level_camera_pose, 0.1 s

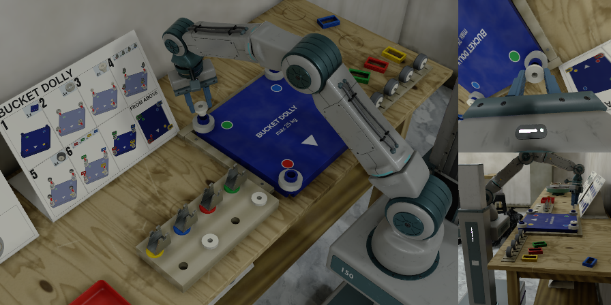R -64 1088 1216, 17 98 5, -94 17 -30, 35. Base. Camera 1200, 1 72 69, 100 -1 0
R484772554517598505406517470035 B500500500

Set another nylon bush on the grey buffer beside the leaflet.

R484773554517598505406517470023
